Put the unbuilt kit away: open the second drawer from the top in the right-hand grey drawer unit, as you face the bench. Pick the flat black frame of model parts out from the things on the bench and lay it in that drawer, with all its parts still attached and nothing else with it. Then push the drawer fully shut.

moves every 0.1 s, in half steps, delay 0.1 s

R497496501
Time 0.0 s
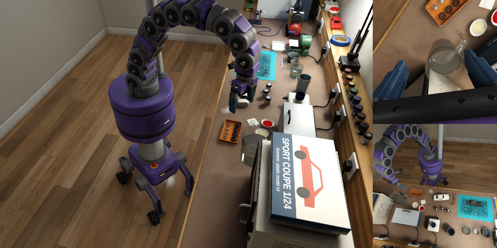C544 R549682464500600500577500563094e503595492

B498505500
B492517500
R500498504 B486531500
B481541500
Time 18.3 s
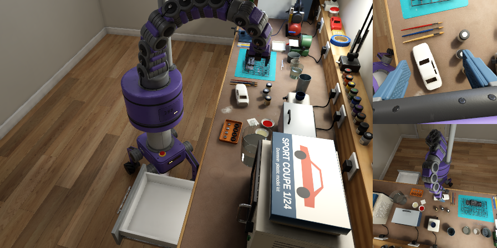C544 R588695571510590543597501476088e530617560

R533506603
R527510605503500497500
R521512604505500498500
R516514602e514514549
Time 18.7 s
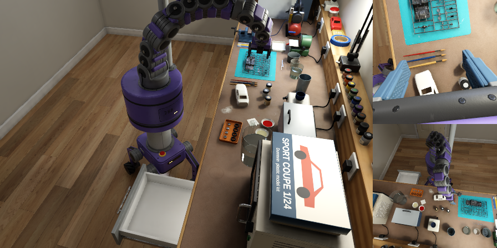C544 R594698594510588546597501476088e533621570

R512518605503502497500e516510555
R507522607503502497500
R504524604503500497500
R500522604503500497500
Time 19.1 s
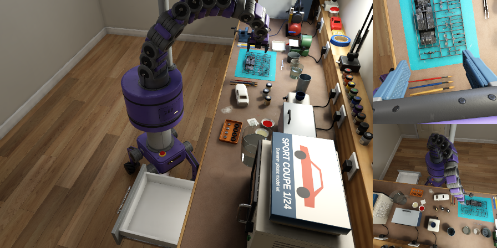C544 R596703617511587548597501476088e535624582

R500522604e511526552
R501522607503500497500e515528547
R501524605503500497500
R503528601503500497500
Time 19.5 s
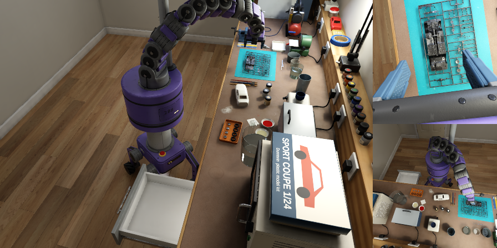C544 R597709640512586550597501476088e537630593

R499538595503500497500
R500554572
R498570545
R499564519
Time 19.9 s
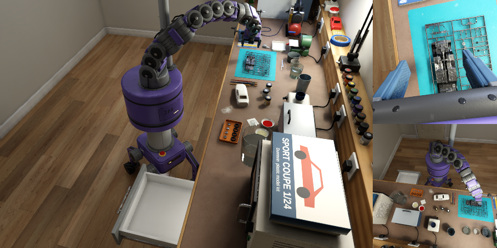C544 R597722657512585551597501476088e542641599

R498546504
R500522496
hold
R497498497
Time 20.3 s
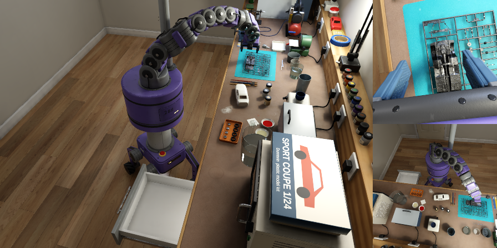C544 R597728658513585551597500476088e543646599

hold
R496500498
R503516493
R508536486502502501500
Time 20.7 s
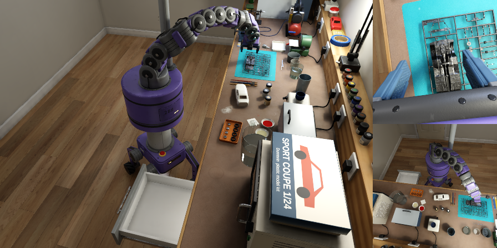C544 R598730657513585551597500476088e544647599

R511550483
R511552485501502498500
R504544491
R497534497
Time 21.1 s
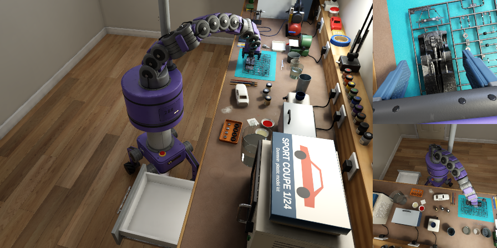C544 R600742654513585551597500475088e548655596

R496520498
R498508499
hold
hold
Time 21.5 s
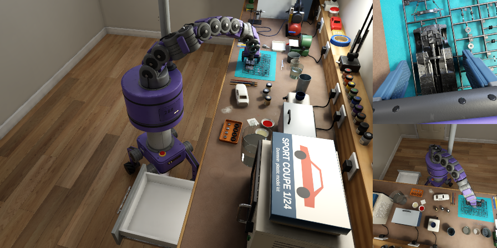C544 R600745654513585551597500474088e549658596

R496496500500500500496
hold
R497496501500500500496
R497496501500500500496
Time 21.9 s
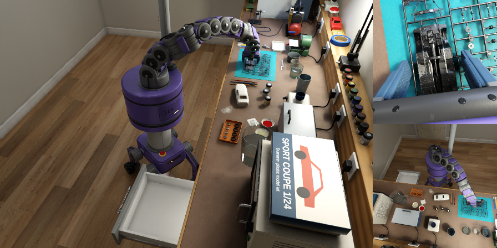C544 R600745654513585551597500474082e549658596

R496496498500500500496
R496496498500500500496
R496496498501500498496
hold
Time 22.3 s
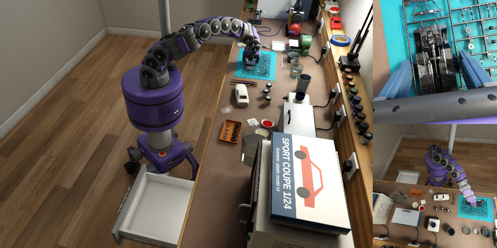C544 R600745654513585551597500475078e549658596

R496492500500502500496
R497478501
R498460499
R498438499
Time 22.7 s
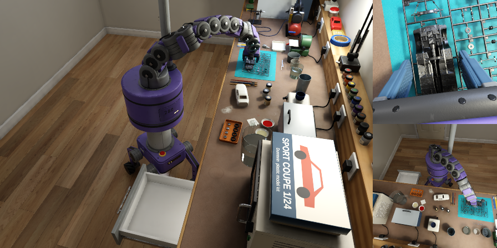C544 R600741654514585551596500474077e548655596

R496422500e491456501
R494414500e489452500
R496412498500498500500
R498428499
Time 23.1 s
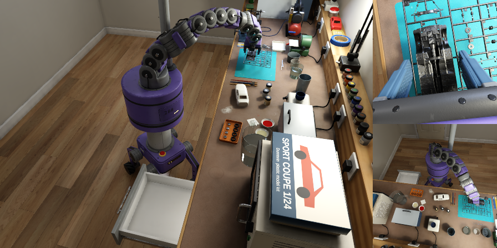C544 R600724654514585551597500474077e544643596

R497450501
R497474501
hold
hold
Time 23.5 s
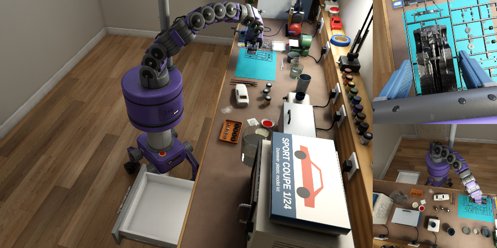C544 R600718654513585551597500474077e543639596

hold
hold
R494496500
R492496499
hold
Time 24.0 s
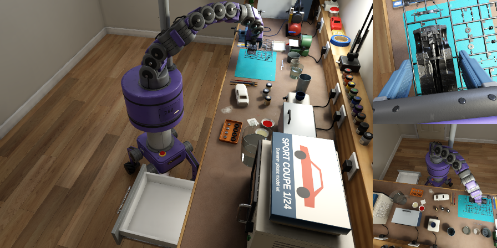C544 R600717654514585551597500474077e543639597

hold
R496498498
hold
R496492490500502500500
R498480469500504500500
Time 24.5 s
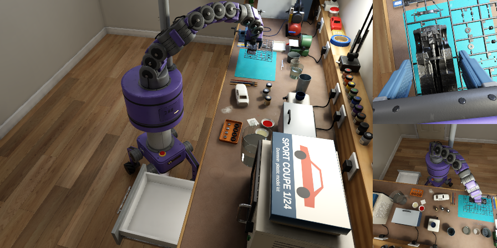C544 R600717653514585551596500474077e542638596

R502466444498508499500
R505454422498510499500
R504446408500512500500
R504446402499512502500
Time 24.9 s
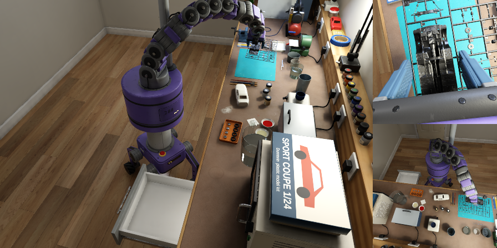C544 R602709637518584550594500466077e538629591

R504446402497512501500
R504450398498514499500
R499454395500514500500
R492460395499514502500
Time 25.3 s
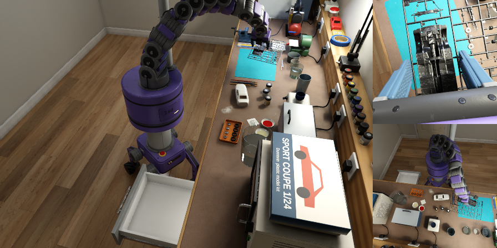C544 R603698615523584549590500457077e535619582

R489468391497516501500
R483474391498516499500
R477482390498516499500e481482457
R473492389497516501500
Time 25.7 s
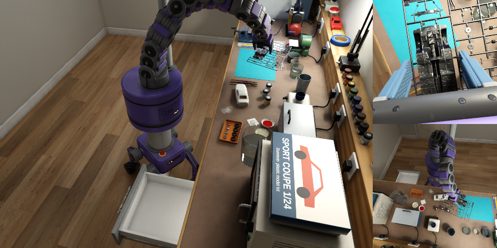C544 R600693591529584545584500446077e530613571

R470492390497516501500
R468496391499516502500
R468498391500516500500
R463500391498518499500
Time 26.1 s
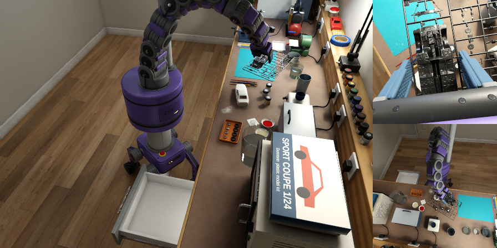C544 R594693567534584542577500436077e526609560

R459498392497518501500
R455496394497518501500
R453496396497518501500
R447498400497518501500e474492452
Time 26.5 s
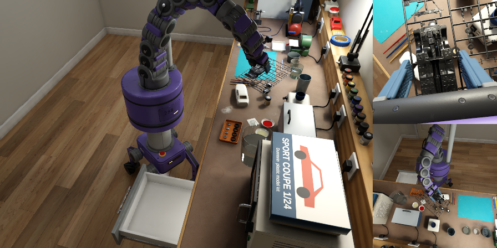C544 R585693544539585536568500426077e520605547

R442498400500518500500e470492453
R439496403500518500500
R436498404499518502500
R431500406499520502500
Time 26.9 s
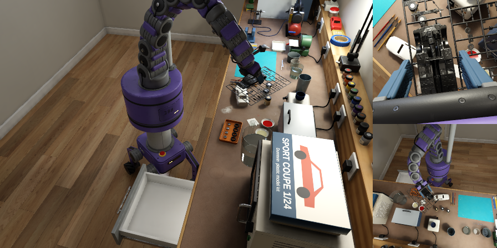C544 R573693523544584531557500418077e512603536

R430498410499520502500
R426496413497518501500
R424496414497518501500
R421498415500520500500
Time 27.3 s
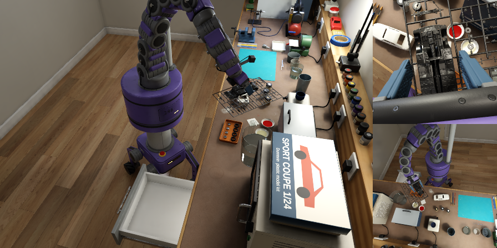C544 R558693504548585524544500410077e501601524

R418500416500520500500
R417502419499520502500e454500459
R416502421499520502500
R413502424497520501500
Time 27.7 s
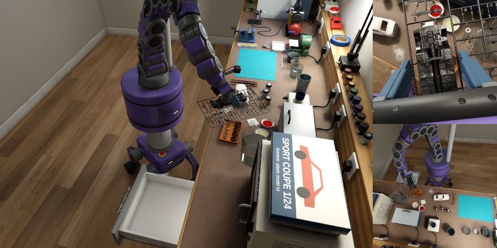C544 R541693486551584517530501405077e490600514

R410504425497520501500
R408506429499520502500
R408508429500522500500
R407508433500522500500
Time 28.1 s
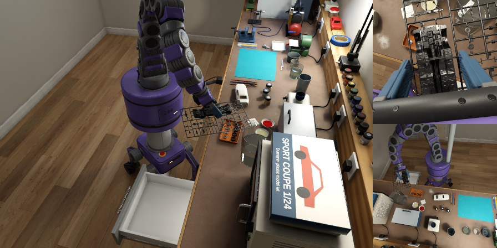C544 R522695470553584509515501401077e476600504

R403508436497520501500
R402508439497520501500
R402510444499520502500
R402514444499520502500e445514466
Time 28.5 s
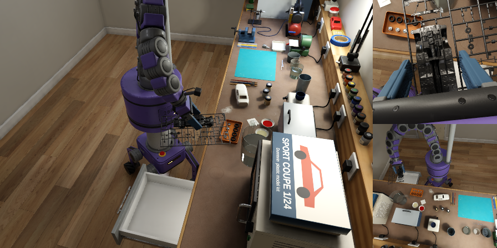C544 R501698456554584500500500400077e462602497

R404520444499520502500
R404530449500520500500
R412542452500518500500
R419556455499518502500
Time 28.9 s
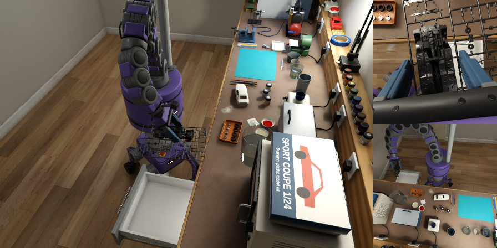C544 R481704444553584493485501401077e448607488

R431574462499516502500
R445586470497512501500
R463596480499508502500
R479604489499506502500
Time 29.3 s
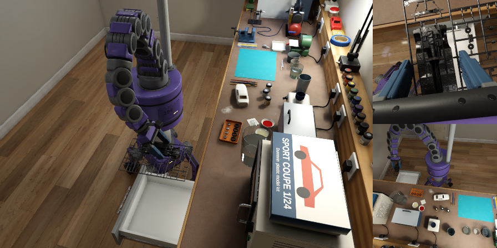C544 R469723436552584488476501403077e435621477

R490608498
R496608500
R500610504
R503610503
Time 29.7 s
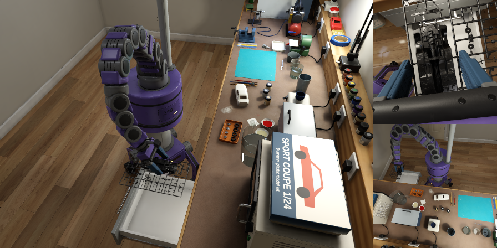C544 R467748436552584487475501403077e428640467

R500610504
R501608503
R501608503
R501610503
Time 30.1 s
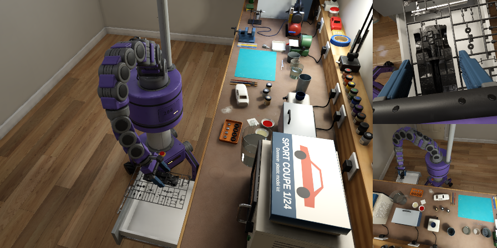C544 R467772435552584488475501403077e424663461

R501608503
R500604504
R498590506
R498566504
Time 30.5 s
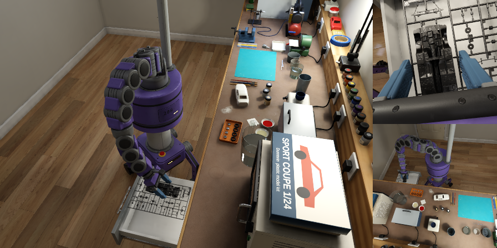C544 R467795436552584488475501403077e426684459

R499540502
R503516503
R503502503499500502500
hold
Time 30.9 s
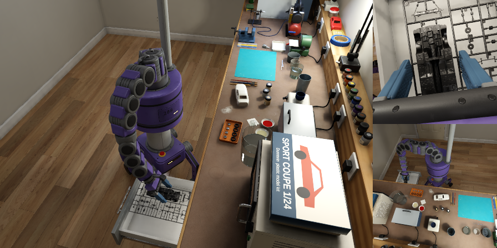C544 R467800436552585487475500403077e429689458

hold
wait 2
R503498503
hold
R503496503
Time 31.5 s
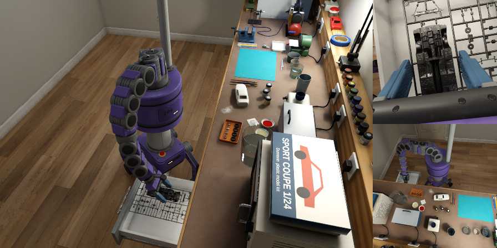C544 R468800436551585487475500403077e429689458

R501496503
hold
hold
R499512502
R499534502
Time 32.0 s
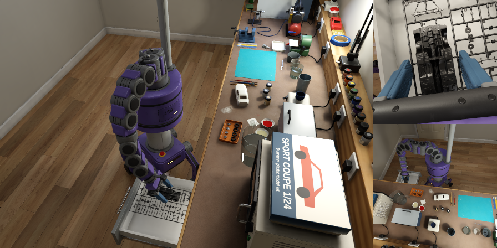C544 R468801436551585487475500403077e430691458

R501558503e525560491
R502574501e534576491
R501582503
R500574500
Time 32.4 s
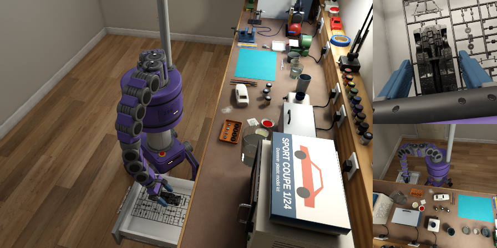C544 R468815436552585488475501403077e437706457

R499558502
R499544502
R502532501
R500528504
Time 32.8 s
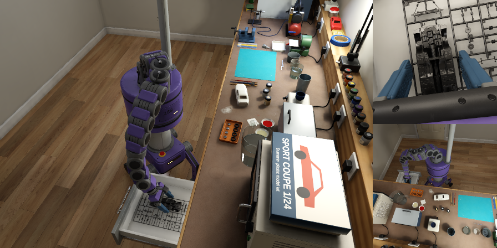C544 R468828436551585487475500403077e442718458

R500518500
R500510500500500500511
hold
R499500502e493502495
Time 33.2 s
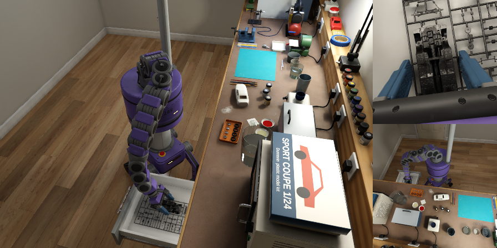C544 R468832436552585487475501403083e443721458

hold
R497496501
R499480502
R499460502
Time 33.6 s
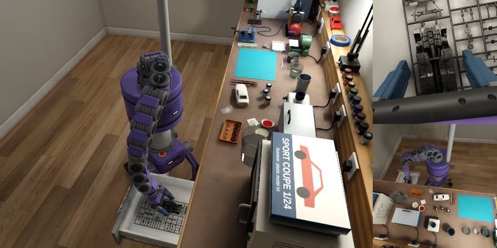C544 R468832436551585487475501403088e441720457

R493436501
R487420505
R475410509
R465406511
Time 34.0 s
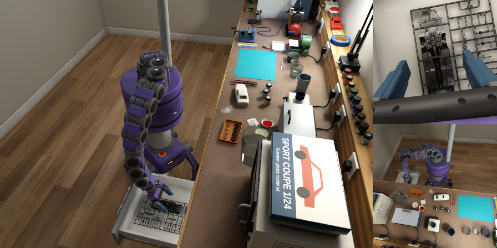C544 R466818437551585487475500403088e432704458

R451414512
R438432519
R440452518
R455468514
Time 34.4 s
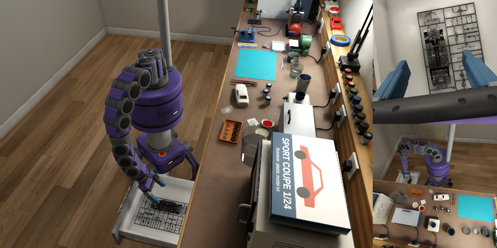C544 R455802439551585486475500403088e416689462

R476484510
R491492505
hold
hold
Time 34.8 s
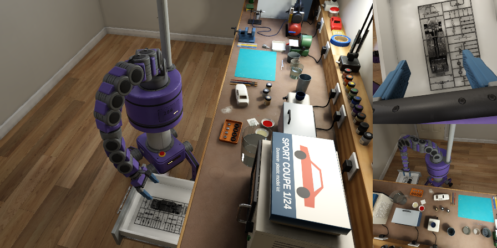C544 R450799441551585487475500403088e412688463

R478498506499500497500
R453496513498500495500
R429494520498500490500
R410496523497500488500
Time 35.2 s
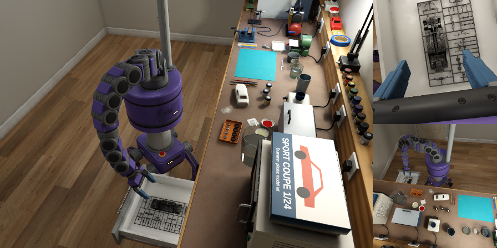C544 R443798442554583486475500403088e403689466

R401496523497500488500
R399496523496500490500
R401496523497500488500e424524531
R401500523497500488500
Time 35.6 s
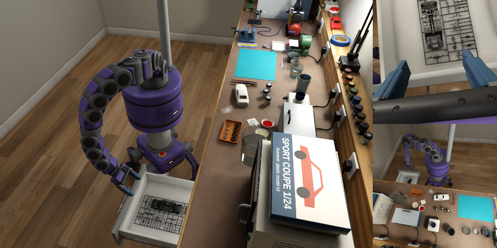C544 R421798447561577484475500403088e385693474

R413522522497500488500
R428546515498500490500
R462574512
R497586503e500596496
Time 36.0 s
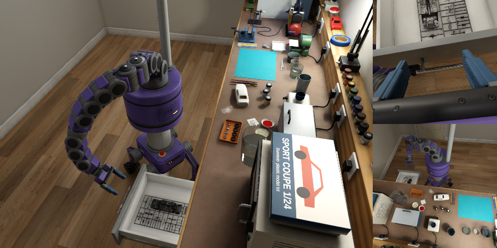C544 R403805450567572483475501403088e378709477

R527566492e503564488
R544536488497502501500
R551512487
R550502489
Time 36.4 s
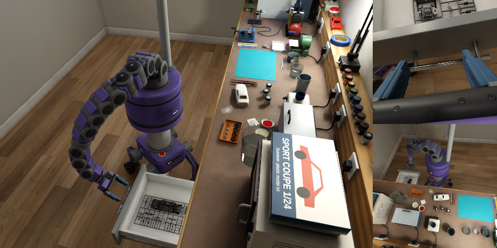C544 R409818449568571483475500403088e381717474

R553498488
R563496483
R585496477
R598496474
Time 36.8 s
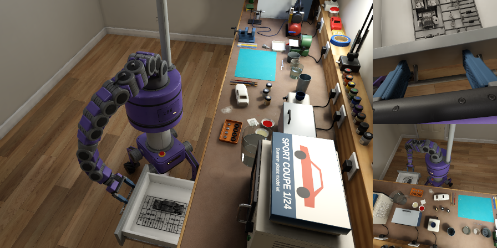C544 R422819445567572482474500403089e389716469

R607496473
R607496473
R608496476
R609494474
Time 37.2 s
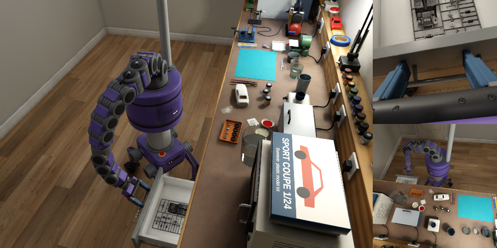C544 R444819440567572482474500403088e406715461

R607496473
R605496473
R605496473
R607494473
